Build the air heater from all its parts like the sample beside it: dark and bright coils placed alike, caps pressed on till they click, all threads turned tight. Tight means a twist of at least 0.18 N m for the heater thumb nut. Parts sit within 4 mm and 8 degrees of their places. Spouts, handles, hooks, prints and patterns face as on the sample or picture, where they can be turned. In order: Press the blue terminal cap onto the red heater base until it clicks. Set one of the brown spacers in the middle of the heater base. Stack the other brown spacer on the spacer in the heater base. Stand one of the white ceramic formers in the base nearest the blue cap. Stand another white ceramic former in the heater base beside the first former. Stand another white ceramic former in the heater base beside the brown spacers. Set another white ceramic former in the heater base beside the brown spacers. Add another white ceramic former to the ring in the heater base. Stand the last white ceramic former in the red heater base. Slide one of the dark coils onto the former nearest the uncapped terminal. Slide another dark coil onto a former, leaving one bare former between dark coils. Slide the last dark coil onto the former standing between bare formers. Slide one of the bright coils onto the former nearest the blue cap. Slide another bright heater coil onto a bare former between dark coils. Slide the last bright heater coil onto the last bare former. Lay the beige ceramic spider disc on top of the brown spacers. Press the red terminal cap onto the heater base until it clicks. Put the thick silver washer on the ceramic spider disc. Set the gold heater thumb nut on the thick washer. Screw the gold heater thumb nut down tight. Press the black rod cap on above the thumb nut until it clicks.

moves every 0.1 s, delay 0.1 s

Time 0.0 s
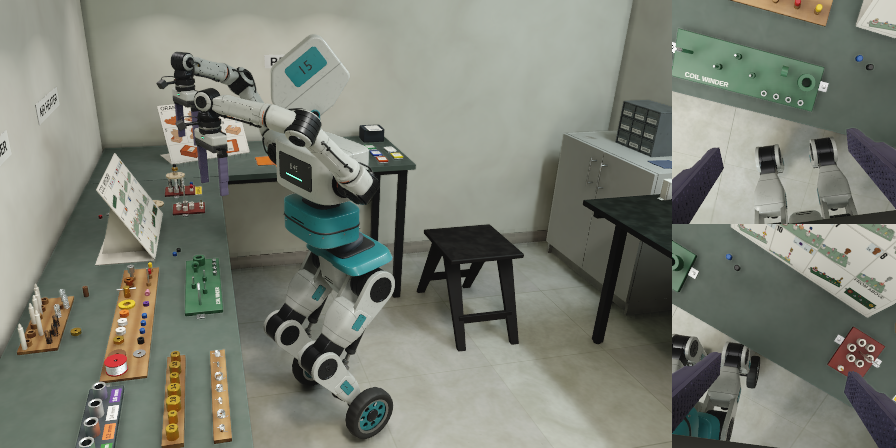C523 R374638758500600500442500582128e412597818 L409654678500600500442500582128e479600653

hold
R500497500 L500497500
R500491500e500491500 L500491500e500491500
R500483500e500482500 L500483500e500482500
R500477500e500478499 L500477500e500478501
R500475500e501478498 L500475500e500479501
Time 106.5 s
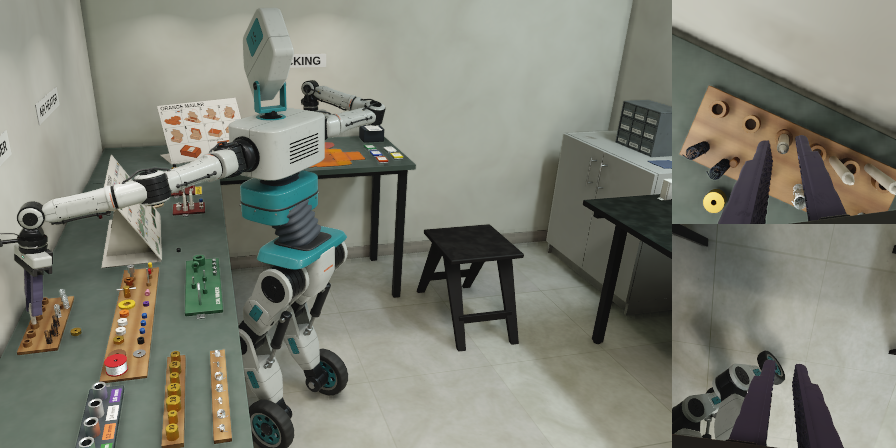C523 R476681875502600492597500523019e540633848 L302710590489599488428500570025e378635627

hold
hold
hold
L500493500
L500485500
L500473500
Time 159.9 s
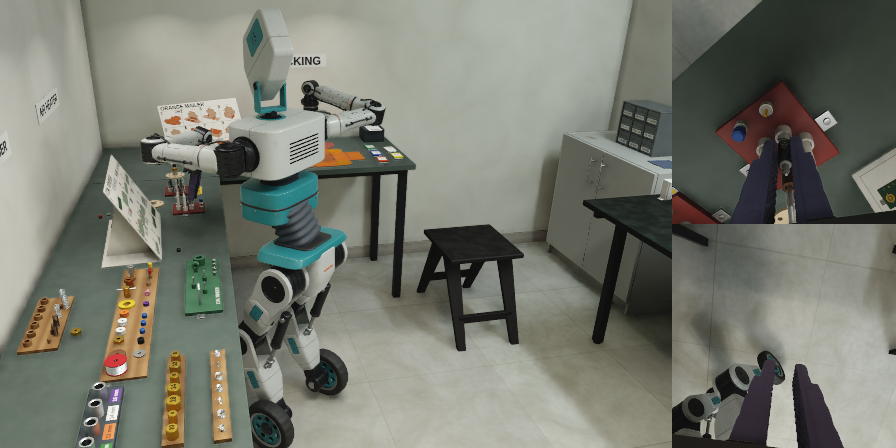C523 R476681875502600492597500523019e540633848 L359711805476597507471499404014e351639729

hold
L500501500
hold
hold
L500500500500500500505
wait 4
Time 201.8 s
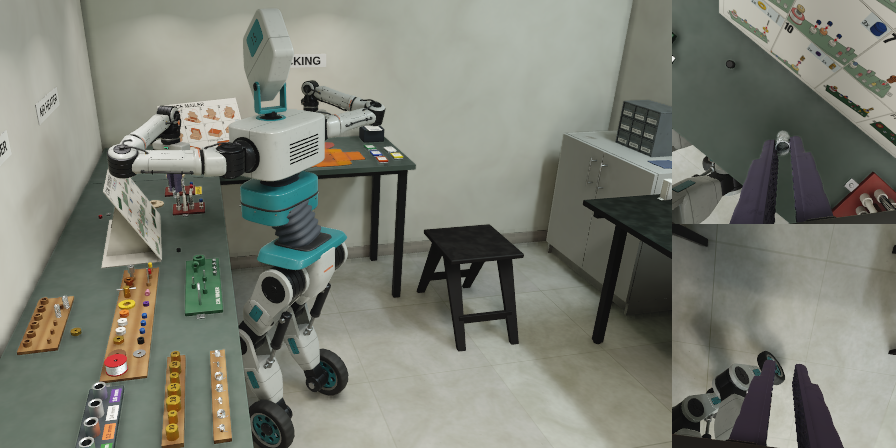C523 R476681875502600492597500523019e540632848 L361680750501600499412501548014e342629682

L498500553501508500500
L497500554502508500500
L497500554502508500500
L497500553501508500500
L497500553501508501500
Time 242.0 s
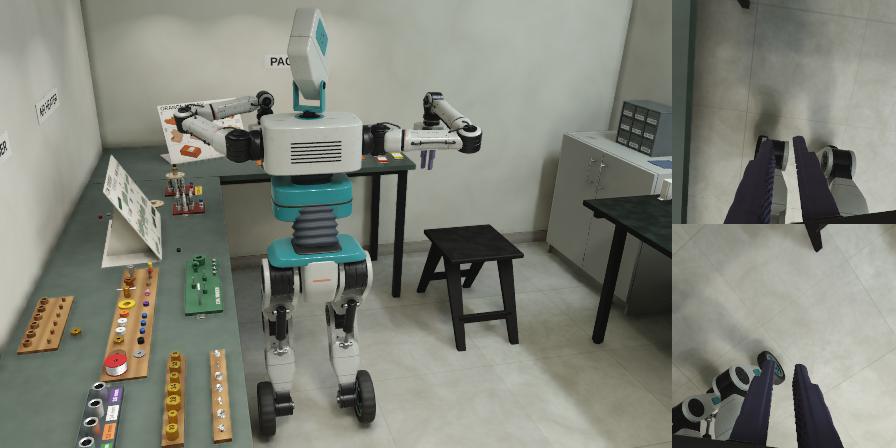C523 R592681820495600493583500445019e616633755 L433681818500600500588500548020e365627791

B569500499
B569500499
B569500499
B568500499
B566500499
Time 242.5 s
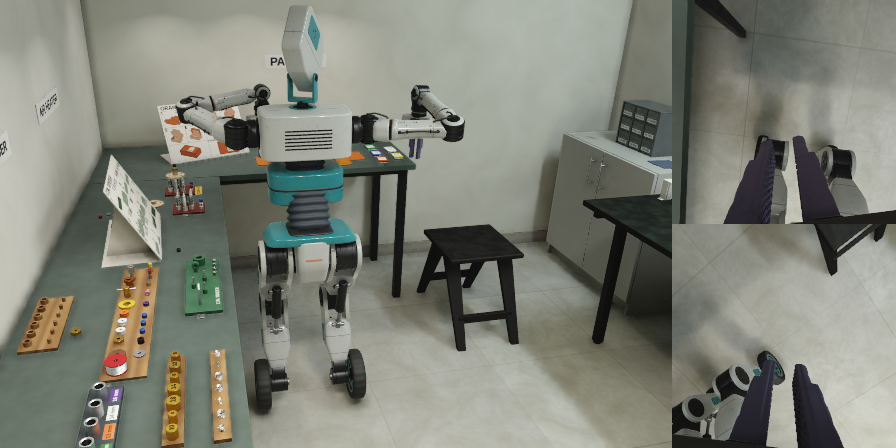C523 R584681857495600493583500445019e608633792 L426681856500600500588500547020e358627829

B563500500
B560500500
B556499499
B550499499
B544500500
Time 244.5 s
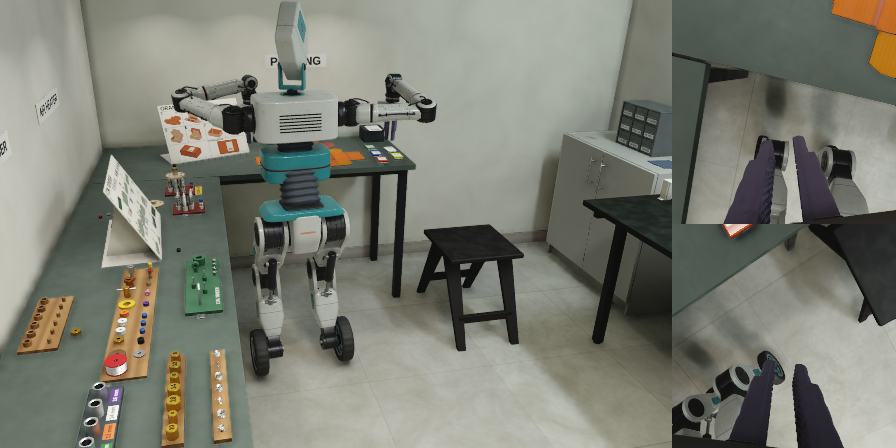C523 R563681926496600493589500454019e594633865 L406681907500600500582500557020e341627872

B504500548
B504500551
B505500555
B506501559
B506501563
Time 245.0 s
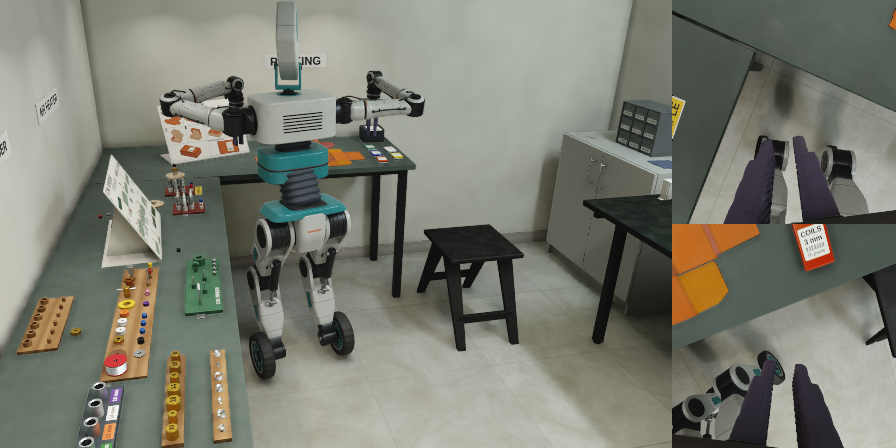C523 R542681946497600492596500472019e585633891 L392681897500600500570500572020e335627850

R499500500 B506500566
L500500499 B506500569
R500500500 B506501572
B506501575
B507500577
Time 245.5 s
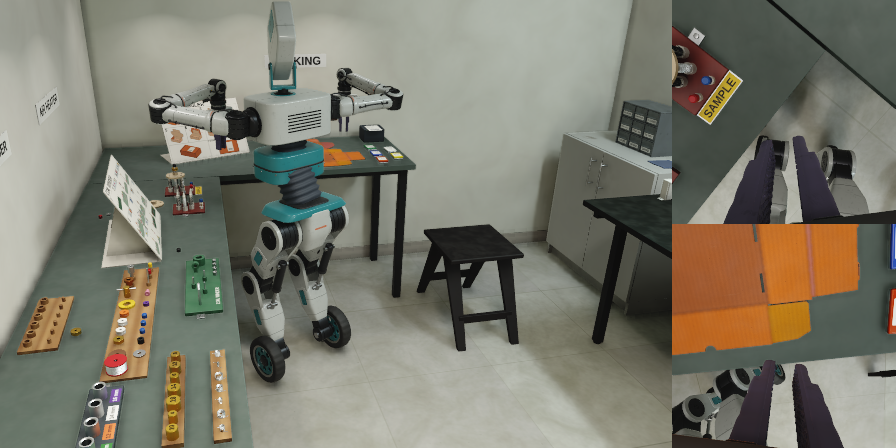C523 R504681967500600492600500501019e557633930 L374681877500600500546500589020e333627812

L500500500500499500500 B507500579
B507501580
B507501581
B507500583
B507500584
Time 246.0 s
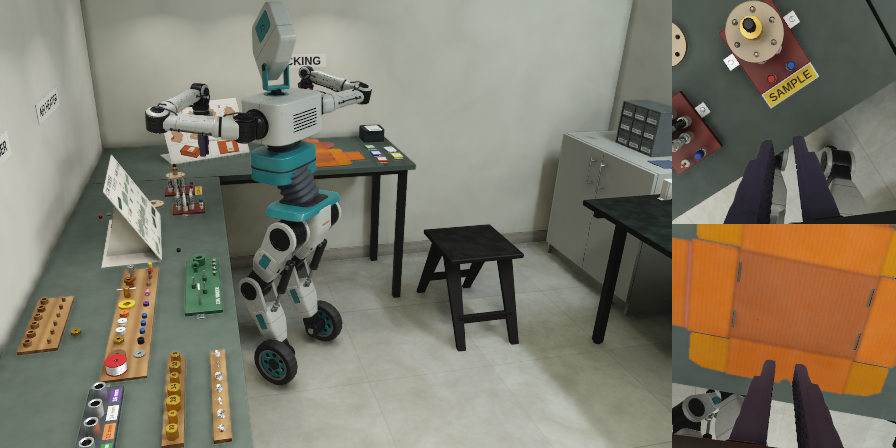C523 R463681976502600492596500529019e528633953 L363681854500600500519500598020e340627783

B508501584
B508501584
R499500500 B507501584
B507500584
B507500583
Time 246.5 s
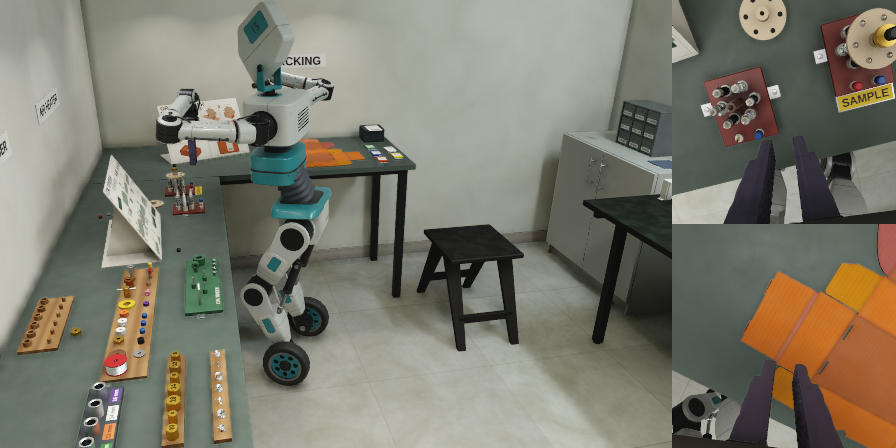C523 R409681971505600493579500561019e474633973 L359681821500600500483500599020e366627744

B507500582
B507501580
B507501578
B507501577
B507500575
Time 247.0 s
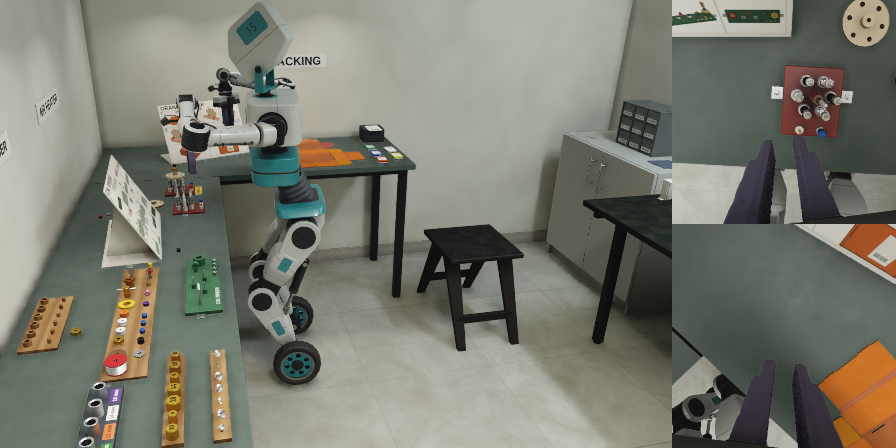C523 R371681953507600495559500581019e436633974 L365681795500600500456500590020e389627725

B506500572
B506500569
B506501567
B506501564
B505500560
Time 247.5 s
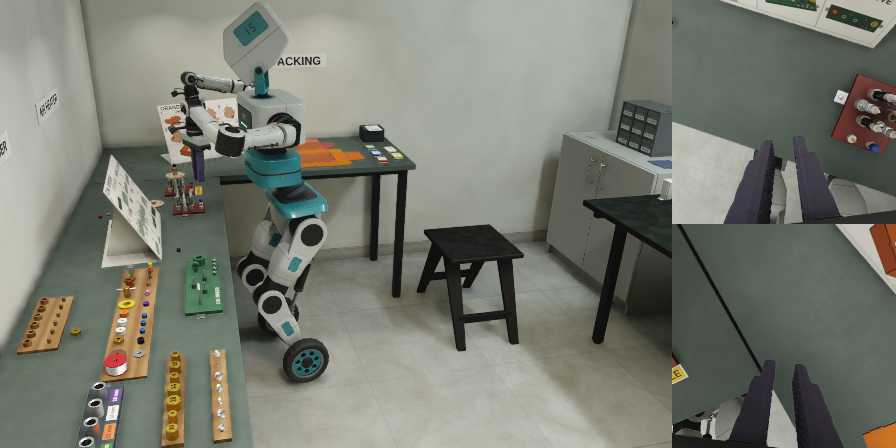C523 R339681926508600497535500594019e396633965 L377681773500600500433500574020e420627712

B505500556
R501500501 B505500552
B504500548
B503500544
L500500501 B503500539
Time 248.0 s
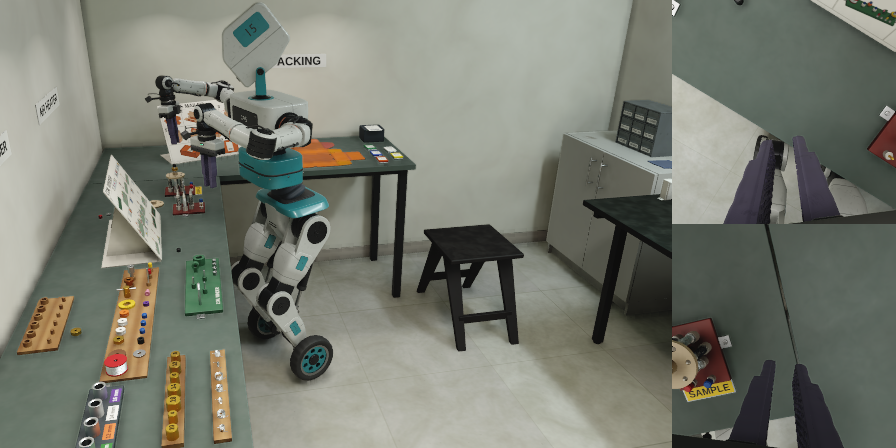C523 R320681900508600499514500599019e368633950 L390681758500600500419500558020e445627708

B503500534
B503500530
R500500501 L500500500500501500500 B503500526
B502500521
B501500515
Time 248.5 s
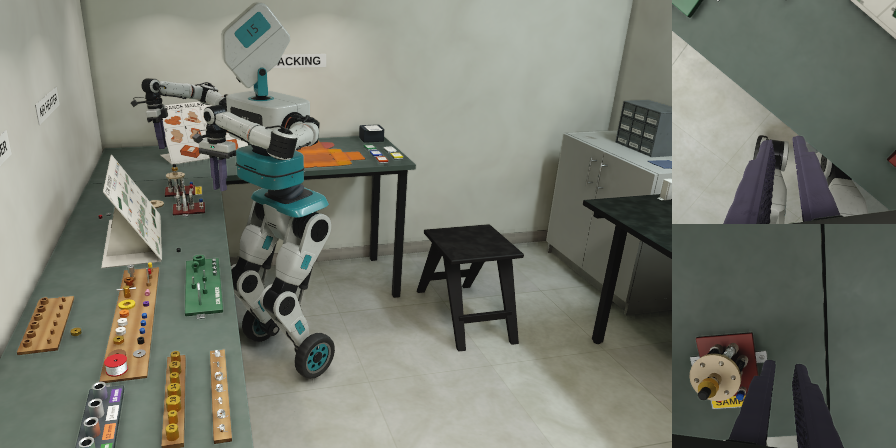C523 R312681883508600500501500600019e353633938 L399681751500600500412500548020e460627708

R500500501 L499500501 B501500510
B501500505
R500500500 L500500500
hold
hold
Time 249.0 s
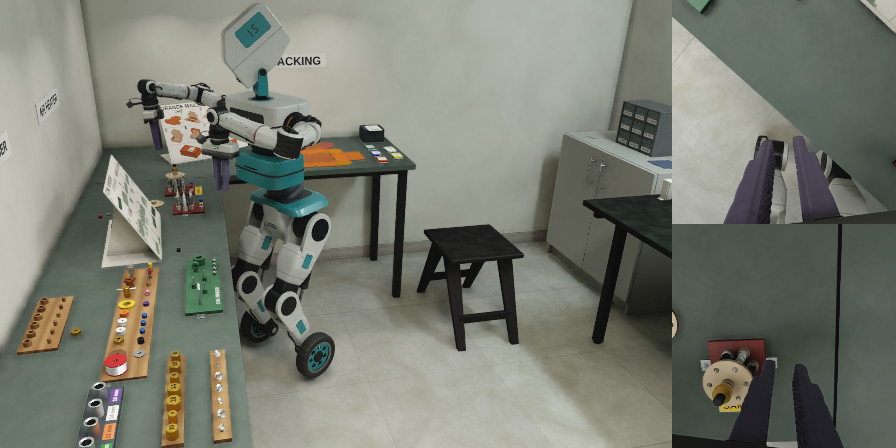C523 R310681878508600500498500600019e350633935 L402681749500600500411500545020e464627709

hold
hold
R501501494500500500516
R501502487
R502503475500500501500
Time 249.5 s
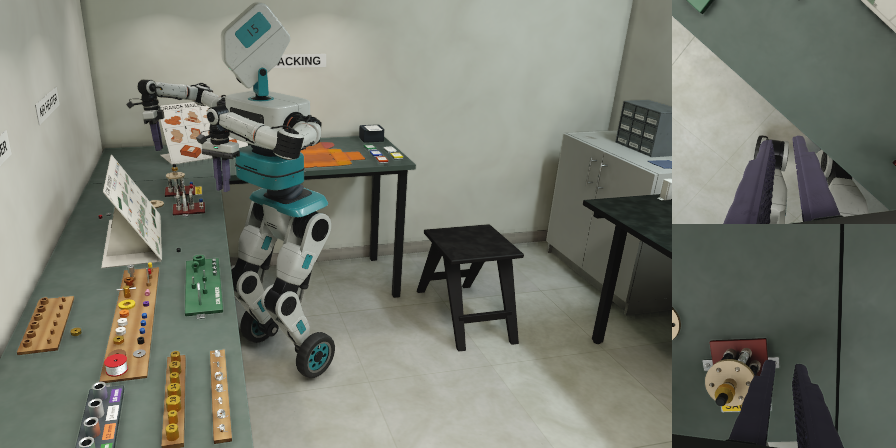C523 R310681876508600500498500600019e349633935 L402681749500600500411500545020e464627709

R504504463500500502500
R504505455500500502500
R504505451500500502500
R504506450500500502500
R505506450499500502500
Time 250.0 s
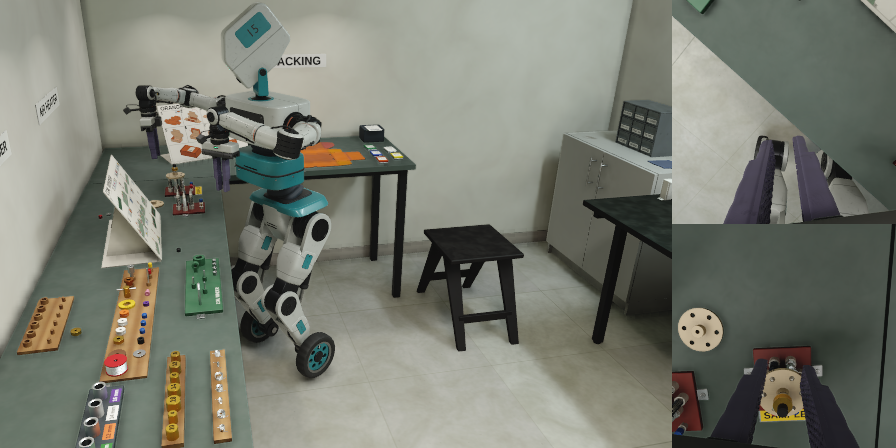C523 R312684854505600501498499600035e336634924 L402681749500600500411500545020e464627709

R505506450499500502500
R504506451499500502500
R504511454499501502500
R504518459e483504465
R503525470500500501500
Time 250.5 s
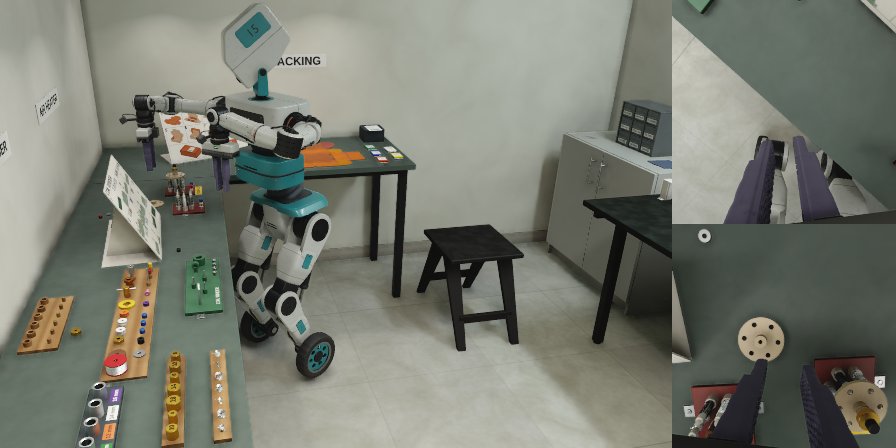C523 R315689827501600500499500600035e320637902 L402681749500600500411500545020e464627709

R502529481
R501533491499500501500
R500534497
R500534500
R499533500
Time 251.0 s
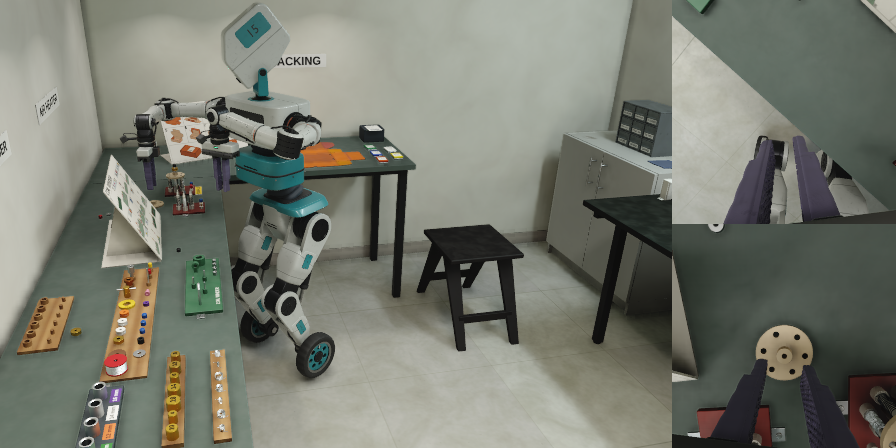C523 R316706819500600500499500600035e317641894 L402681749500600500411500545020e464627709

R499525500
R500515500
R501507500
hold
R500501500
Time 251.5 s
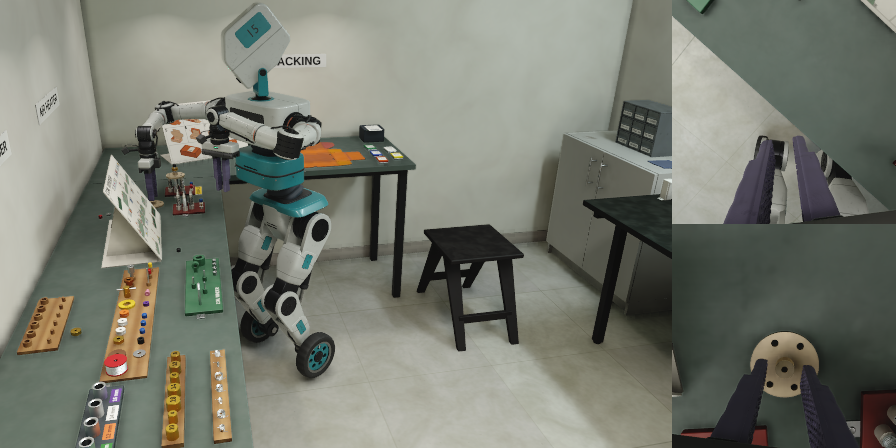C523 R316716819500600500499500600035e317645895 L402681749500600500411500545020e464627709

hold
hold
hold
R500503501
R500506501
R500508501
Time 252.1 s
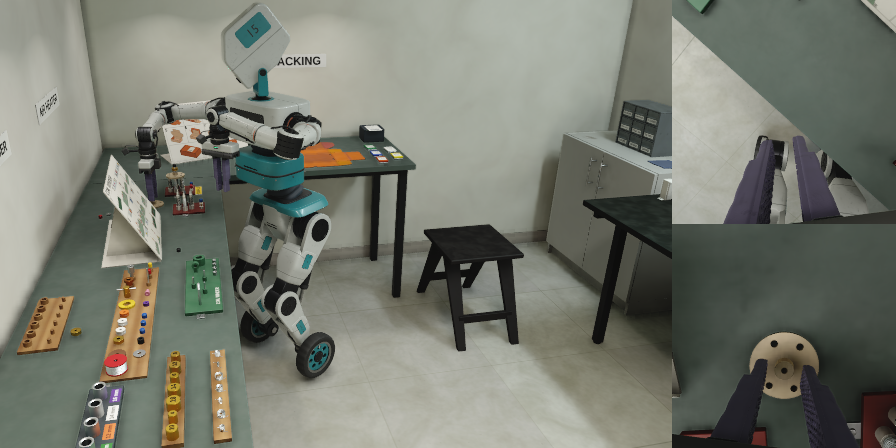C523 R316717820500600500499500600035e317645895 L402681749500600500411500545020e464627709

R500508500
R500506500
R500503500
hold
R500501500
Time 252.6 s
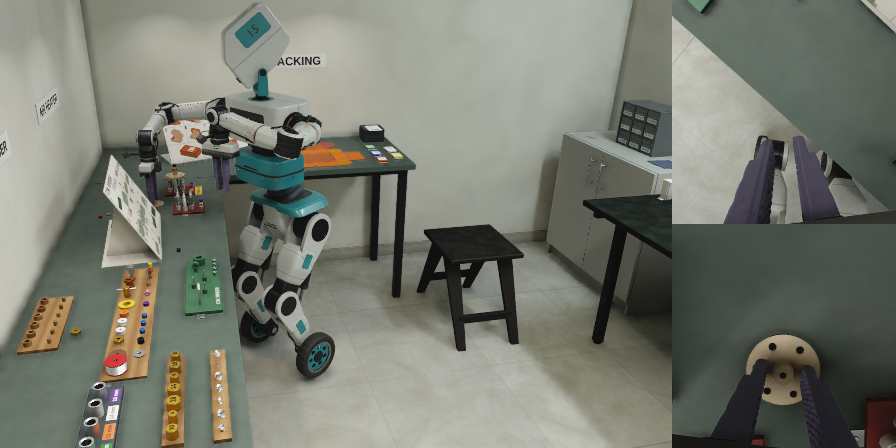C523 R316720820500600500499500600035e317646895 L402681749500600500411500545020e464627709

R500501500500500500482
R500500500
hold
hold
hold
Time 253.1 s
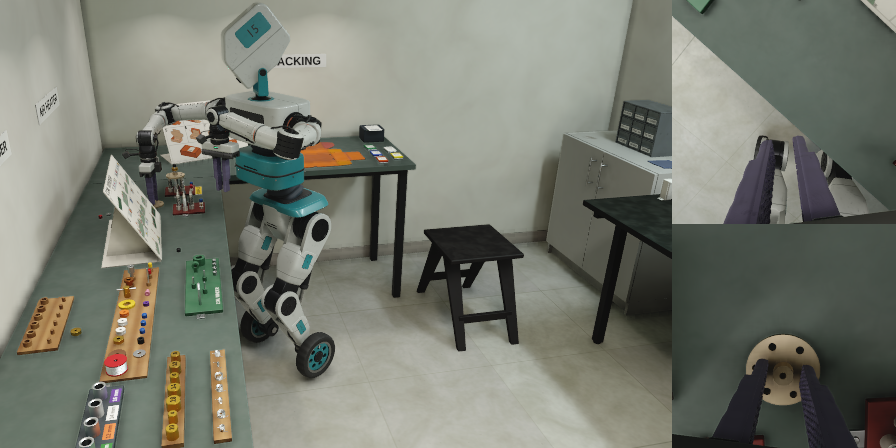C523 R316720820500600500499500600022e317646895 L402681749500600500411500545020e464627709

hold
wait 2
R500494500
R500486500
R500473500
R500462500
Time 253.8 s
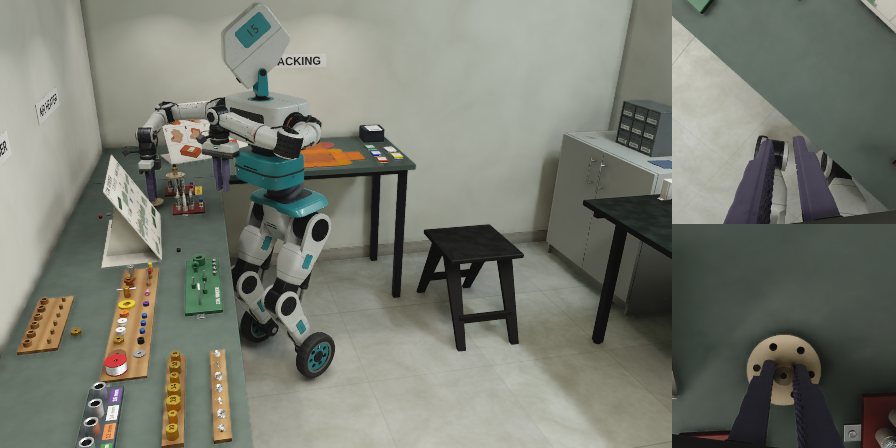C523 R316716820500600500498500600020e317645895 L402681749500600500411500545020e464627709

R500456500
R502455499
R508456497500499500500e497487494
R516459494500497500500e495485489
R529470490500496500500
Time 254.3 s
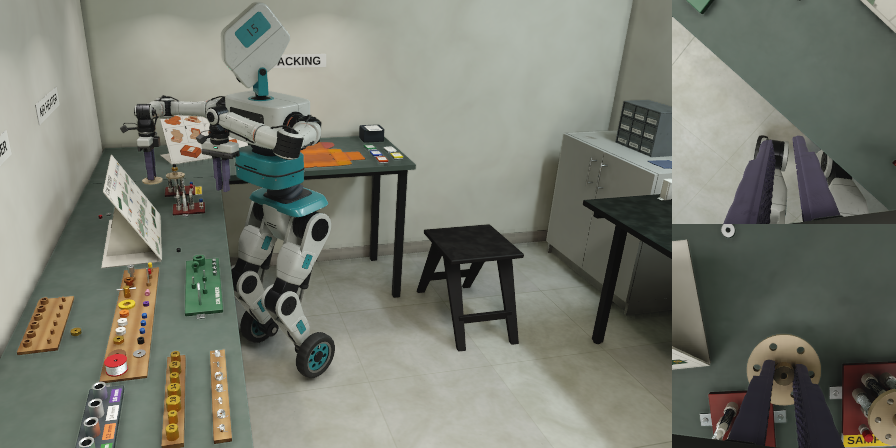C523 R319690818500600499496501600020e316637892 L402681749500600500411500545020e464627709

R540482486501495500500
R546490483501494500500
R548495483500493499500
R545498485500494499500
R539500487500495499500
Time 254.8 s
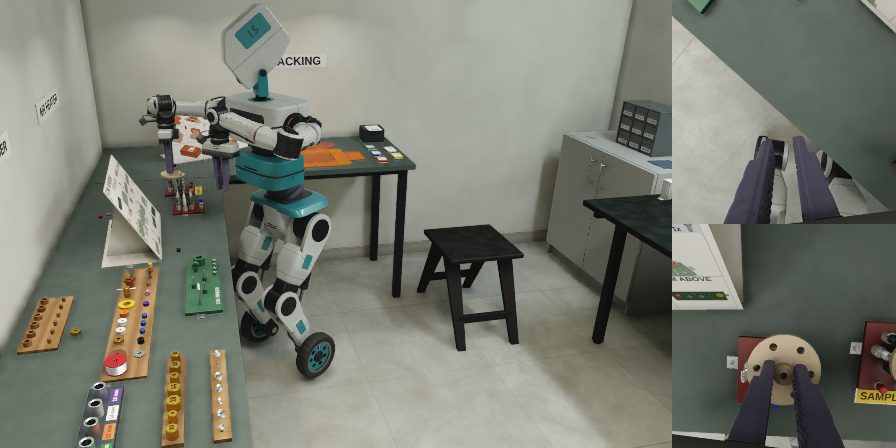C523 R344684810499600500485500599020e312635876 L402681749500600500411500545020e464627709

R524504491
R510508496
R503507499
R501503499499499500500
hold
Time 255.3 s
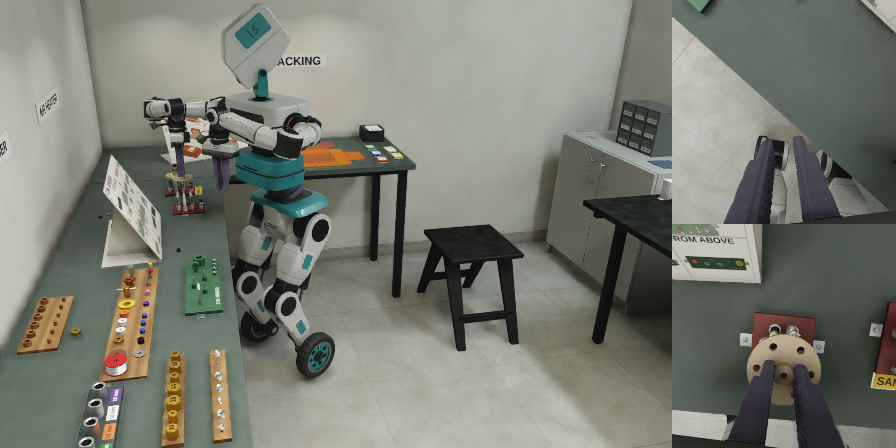C523 R350687807500600500482500598020e312636870 L402681749500600500411500545020e464627709

hold
R501502500500499499500
R502505500501498499500
R501506500
R501507500
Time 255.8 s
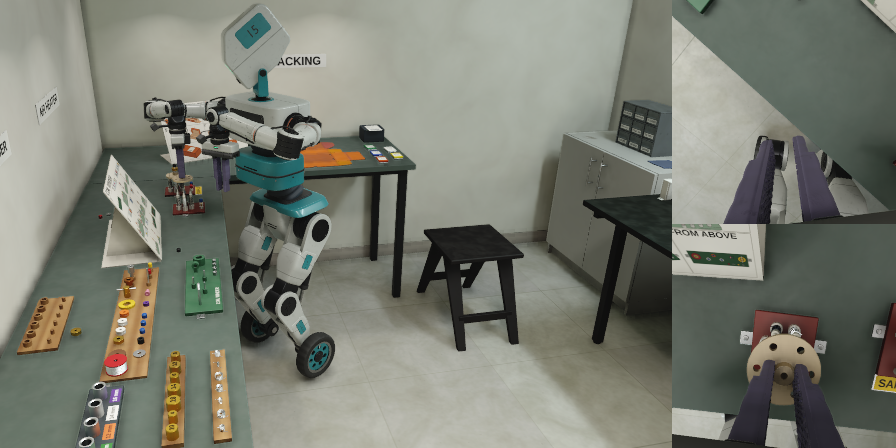C523 R351688807501600500480500598020e312637870 L402681749500600500411500545020e464627709

R500510500
R500512500
R500515500
R500517500
R500515500
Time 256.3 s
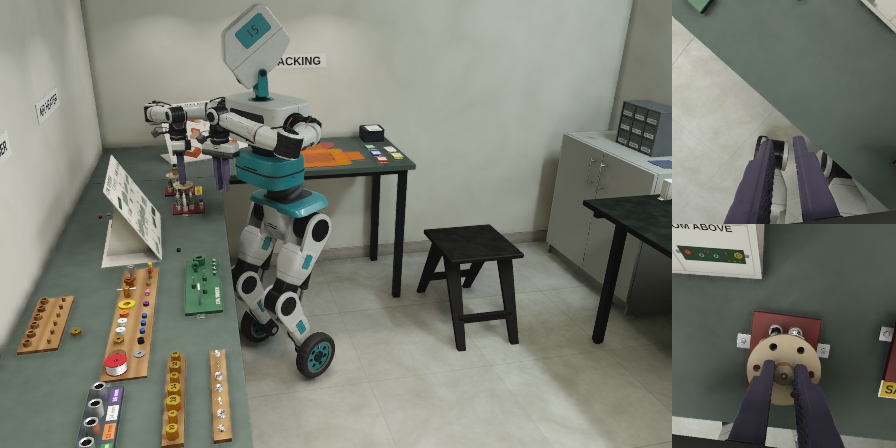C523 R351696807501600501480500598020e312641870 L402681749500600500411500545020e464627709

R500511500
R500508500
R500507500
R500506500
R500505500
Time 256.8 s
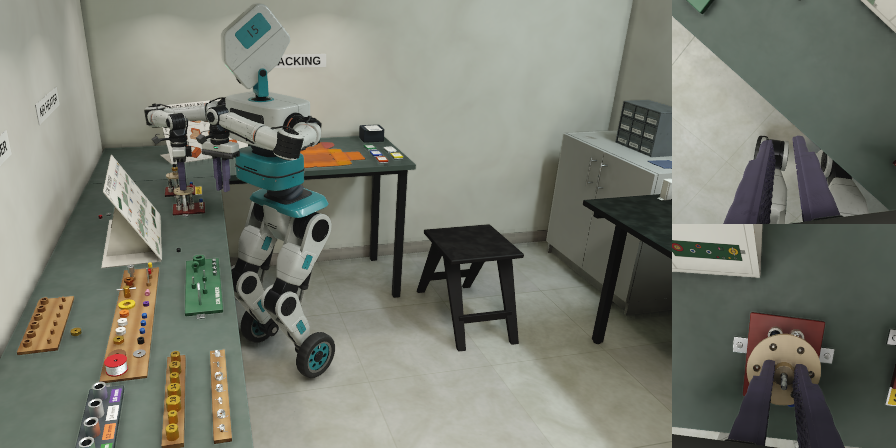C523 R351701807501600500480500598020e312643871 L402681749500600500411500545020e464627709

R500503500
hold
hold
R500500500500500501508
hold
hold
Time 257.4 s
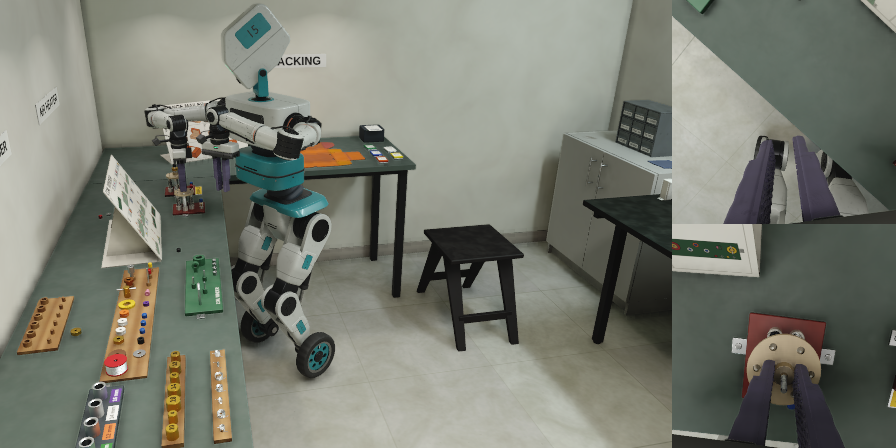C523 R351702807500600500480500598020e312644871 L402681749500600500411500545020e464627709

hold
hold
hold
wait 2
R500493500
R499485500
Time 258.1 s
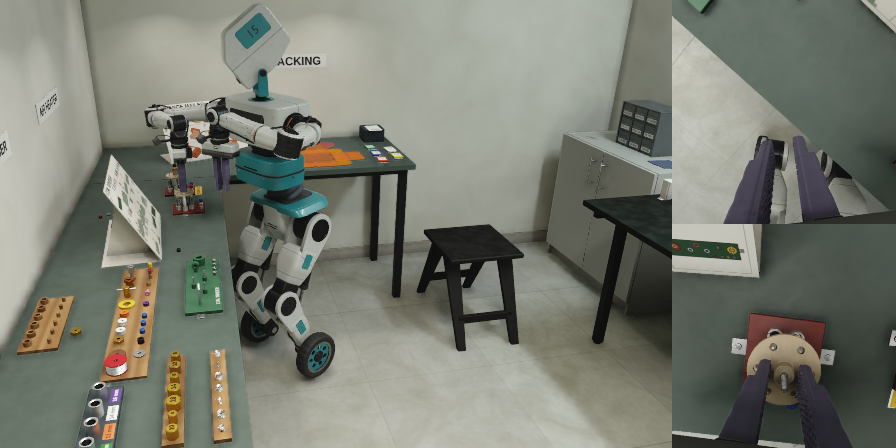C523 R351702807500600501480499598028e312644871 L402681749500600500411500545020e464627709

R492474500
R483467500500499500500
R469471499e500486512
R455480498500498500500e501489515
R448487497500498500500e501494515
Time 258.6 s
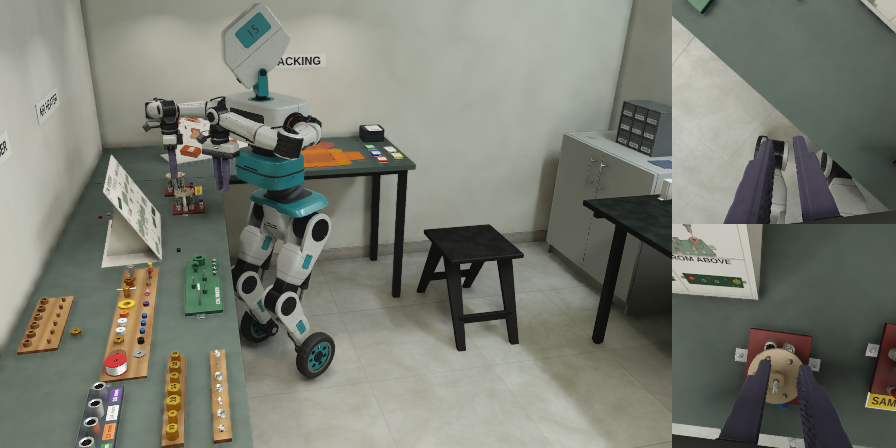C523 R338687807500600500478500598028e312637875 L402681749500600500411500545020e464627709

R447491497500498500500e501498509
R446491496e500497504
R446491495500498501500
R447492494
R447494492500498501500
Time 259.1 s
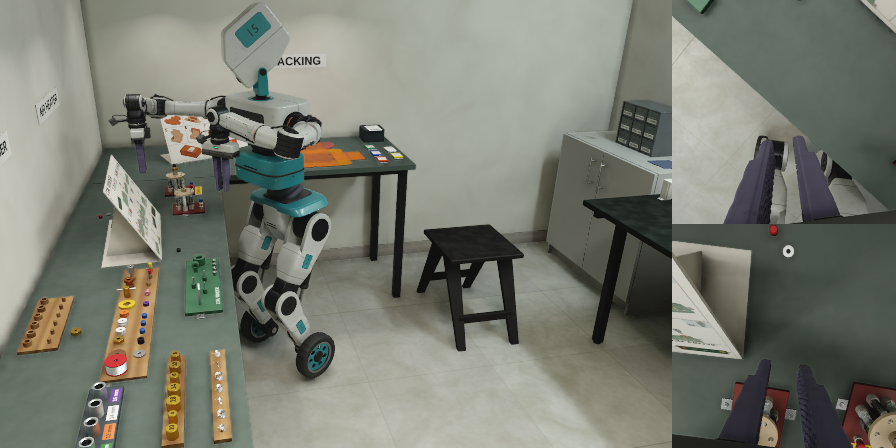C523 R311682805501600500475500597028e313635878 L402681749500600500411500545020e464627709

R447496489500498501500
R447499485500498502500
R450504480500498502500
R456510474500497501500
R467520468500497501500
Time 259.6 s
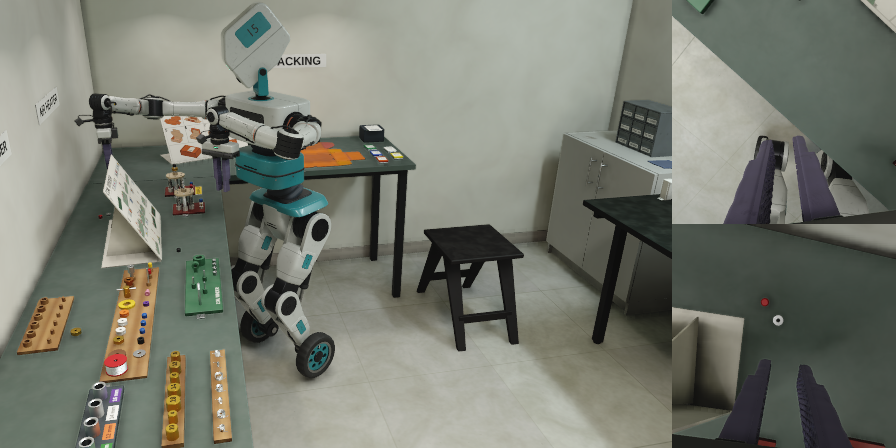C523 R283681797502600500472500596028e312633865 L402681749500600500411500545020e464627709

R478528466500497502500
R487534474
R494537485499498502500
R497539493
R499539498
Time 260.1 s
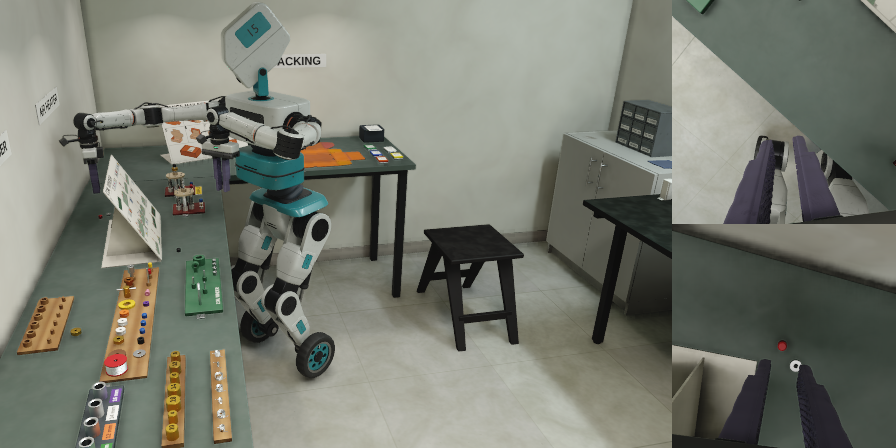C523 R274698785501600500467500594028e315637847 L402681749500600500411500545020e464627709

R500538499
R500536500
R500527500
R500517499
R500508499
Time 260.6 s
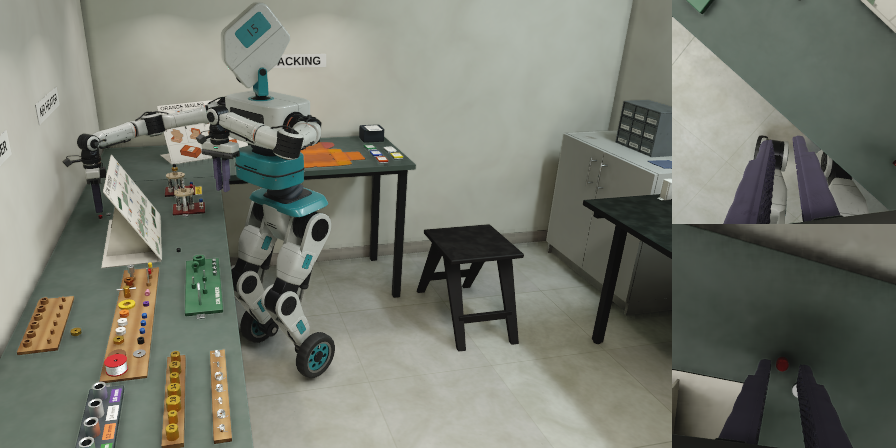C523 R274716785500600500467500594028e316646847 L402681749500600500411500545020e464627709

R500503500
R500501500
hold
hold
R501504500
R501508499
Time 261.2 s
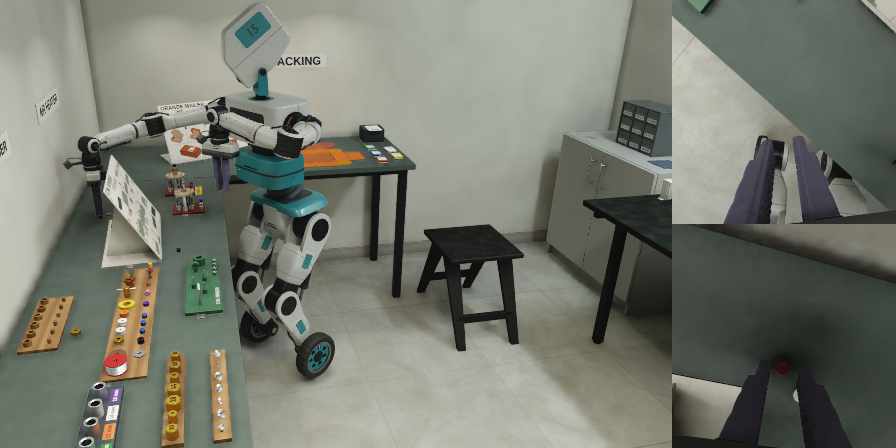C523 R274718784500600500467500594028e316647847 L402681749500600500411500545020e464627709

R500510499
R500510500
R500507500
R500504500
hold
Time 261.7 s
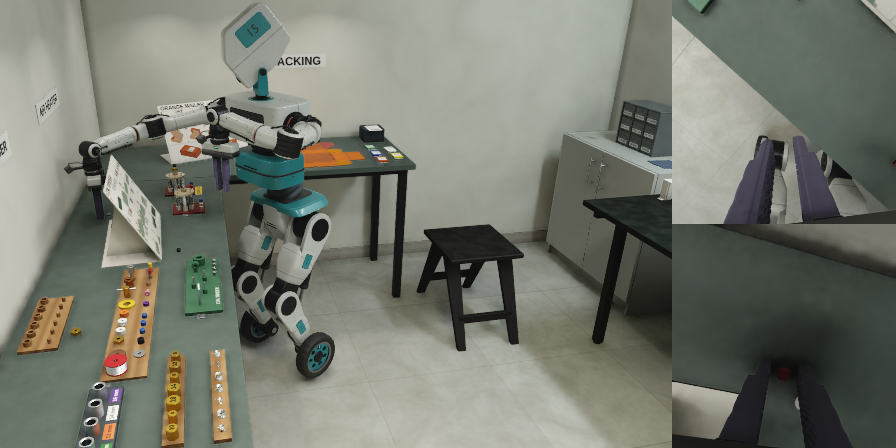C523 R274722784500600500467500594028e317649846 L402681749500600500411500545020e464627709

hold
R500500500500500500472
hold
hold
hold
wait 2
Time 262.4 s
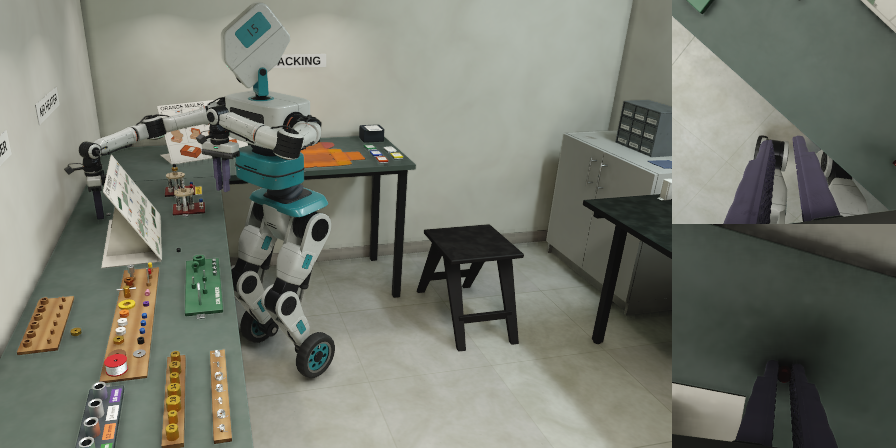C523 R274723784500600500467500594013e317649846 L402681749500600500411500545020e464627709

hold
hold
R500493500
R500485500
R500473500
R500462500
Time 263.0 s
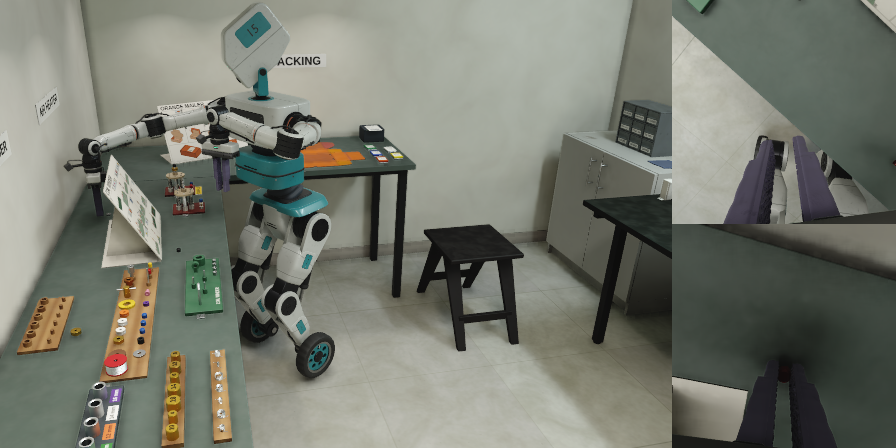C523 R274718784500600500467500594013e316648846 L402681749500600500411500545020e464627709

R500456500
R500454501
R504453504
R509455508501499500500
R516459516501498500500
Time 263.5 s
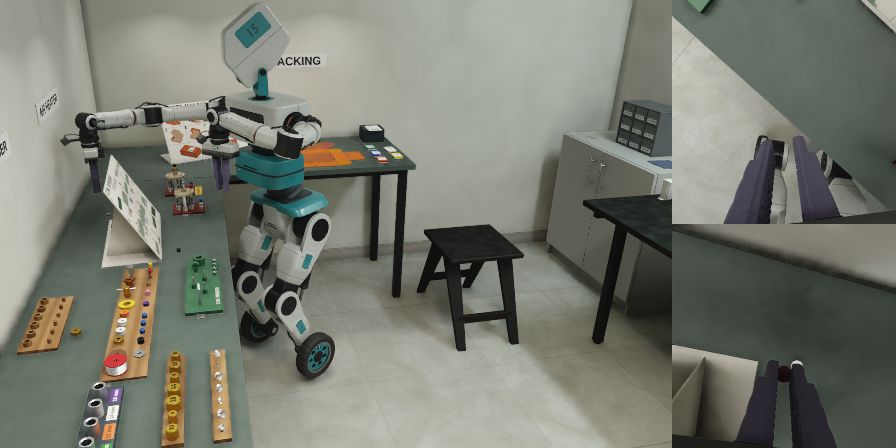C523 R275693785500600500467500594013e315637848 L402681749500600500411500545020e464627709

R524463523500497500500
R532469525499497500500
R538475524500498500500e498490537
R544482519501498500500e500486531
R549488514501498499500e501487523
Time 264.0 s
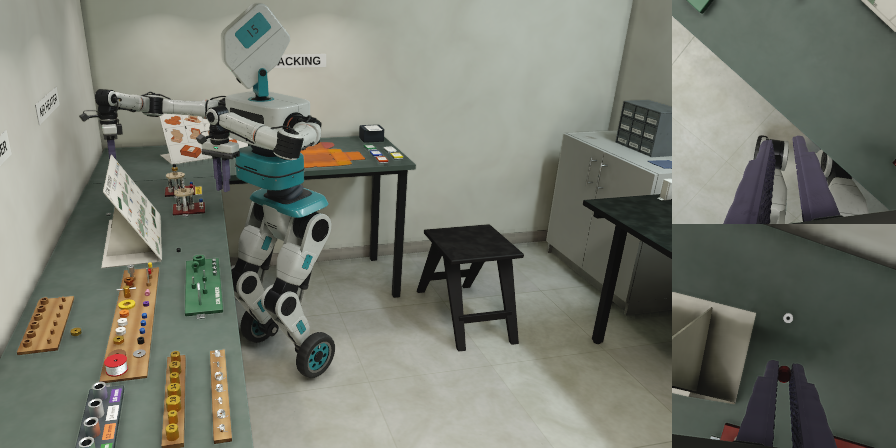C523 R291676797497600499463500593013e312631866 L402681749500600500411500545020e464627709

R552493511e501491517
R553498509e501496512
R553501506
R553506505
R553510504500501498500
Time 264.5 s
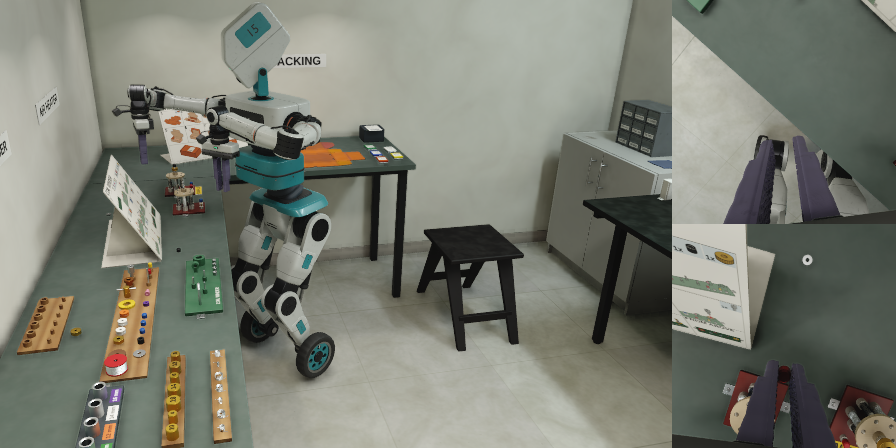C523 R320673802497600499461499592013e313626875 L402681749500600500411500545020e464627709

R553513503500502498500
R552515503
R552517503500502498500
R551519503500502498500e500501481
R549521503501502498500e500502477
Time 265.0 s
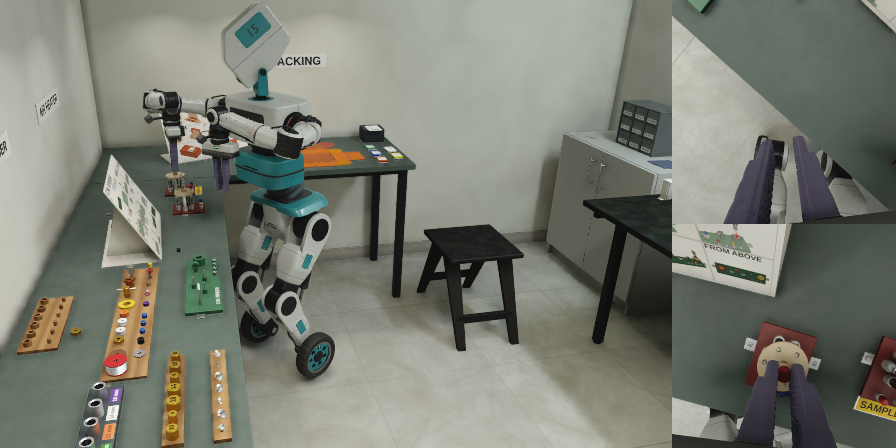C523 R348681805498600499465500593013e312628870 L402681749500600500411500545020e464627709

R542525503501502498500e501504477
R534530503500502498500e501510481
R524532502
R514534501
R506536500
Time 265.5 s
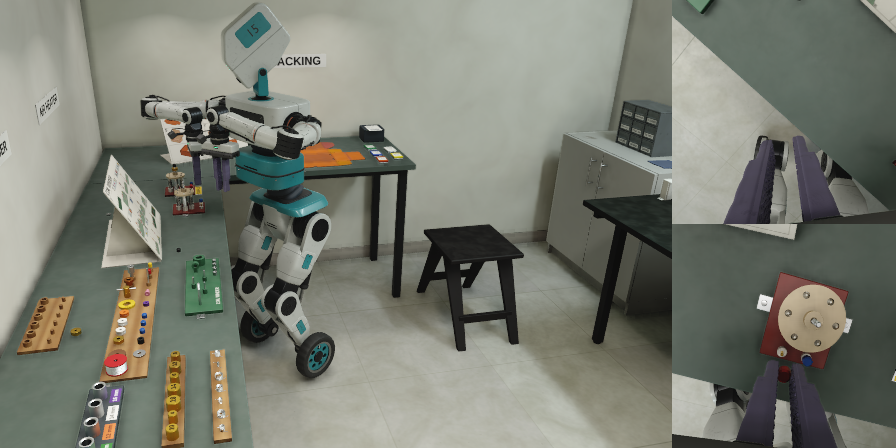C523 R367697806500600500467500594013e313632858 L402681749500600500411500545020e464627709

R502534500
R500525500
R500516500
R500508500
R500503500
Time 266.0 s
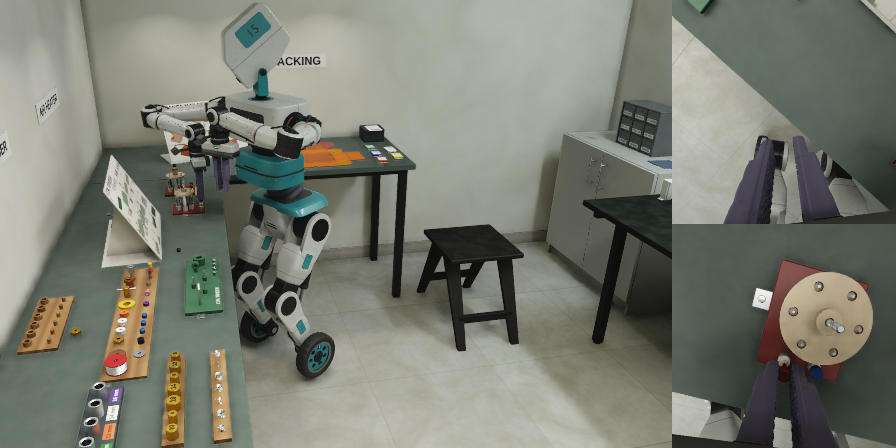C523 R368711806500600500467500594013e313641858 L402681749500600500411500545020e464627709

hold
hold
R499505500
R499509500
R500509500
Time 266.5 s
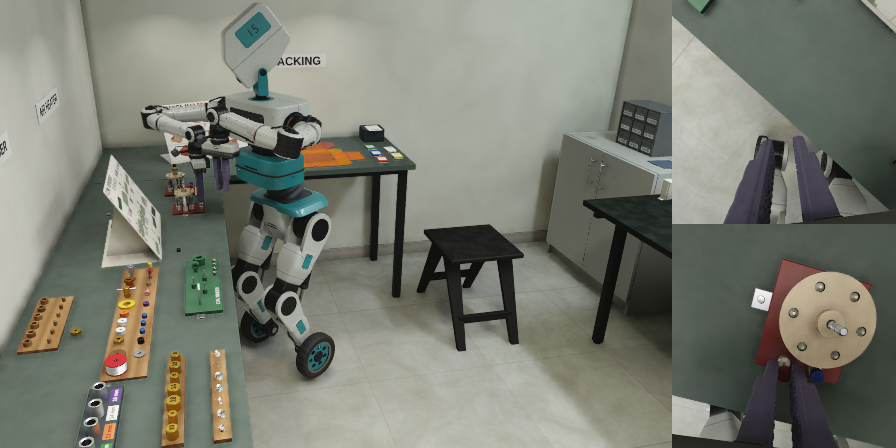C523 R368713806500600500467500594013e313641858 L402681749500600500411500545020e464627709

R500508500
R500507500
R500507500
R500507500
R500506500
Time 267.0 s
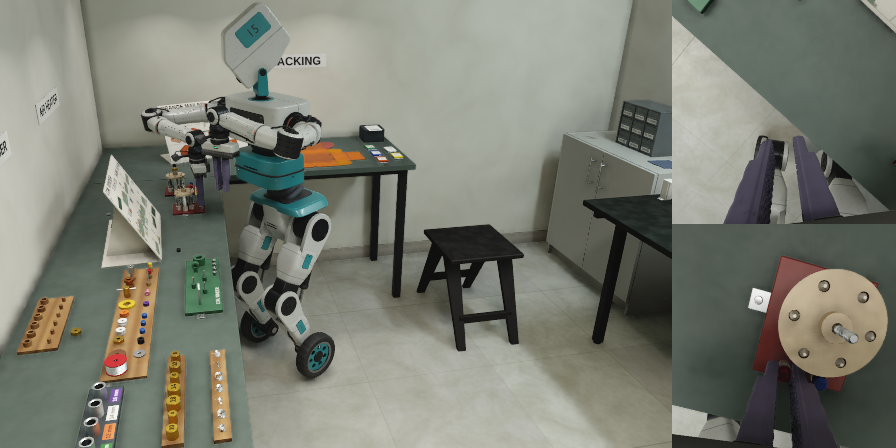C523 R368717806500600500467500594013e313644858 L402681749500600500411500545020e464627709

R500507500
R500509500
hold
R500509500
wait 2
R500507500
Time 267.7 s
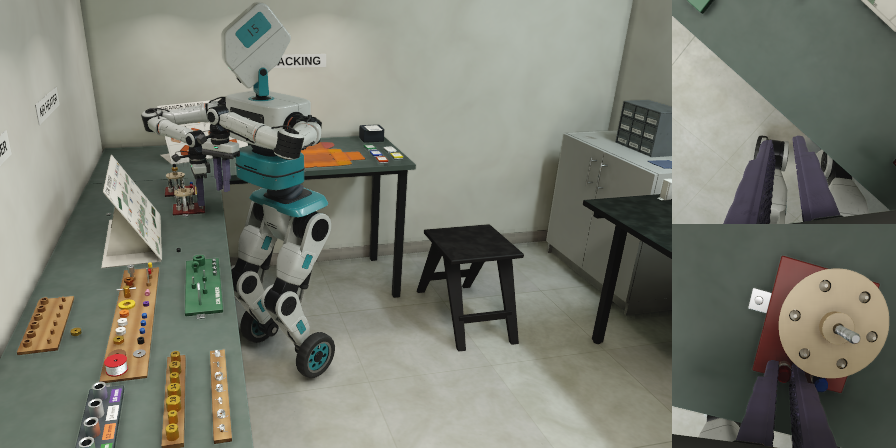C523 R368717806500600500467500594013e313644858 L402681749500600500411500545020e464627709

R500505500
R500503500
R500501500
R500500500
R500500500500501500510
R500500500500501500509
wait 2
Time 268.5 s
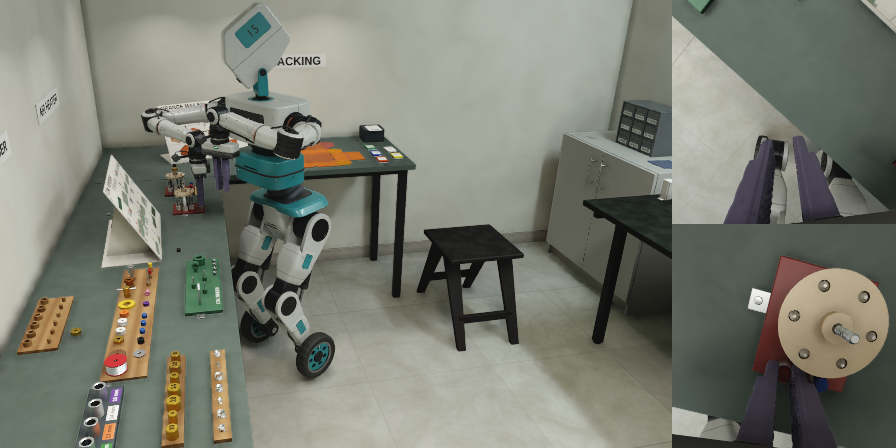C523 R368717806500600500468500595013e313645858 L402681749500600500411500545020e464627709

hold
hold
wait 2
R500494500
R500485500
R500472500
